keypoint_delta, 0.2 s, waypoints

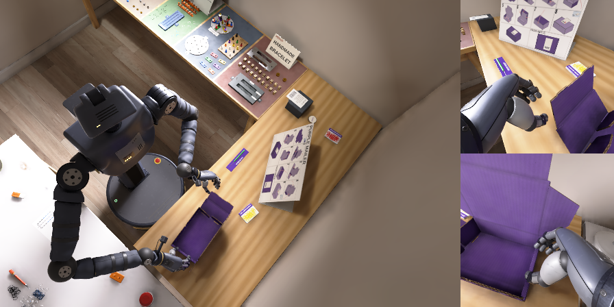R -67 1592 79, 30 88 38, 79 -1 -61, 52, tips 15 13 125, 21 80 126, 4 81 126, -13 81 121, -28 83 109. L 74 1619 404, 27 83 -49, -84 -4 -55, 35, tips 15 -21 125, 21 -71 125, 4 -71 126, -12 -71 122, -28 -73 109. Base. Camera 1683, 10 93 35, 99 -10 0

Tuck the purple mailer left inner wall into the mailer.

R501512504500501495493502501t496503500i501499500m498503502r500501500l500501500 L522499480502501503490503497t500498500i500501500m500500500r500500500l500500500 B499500500
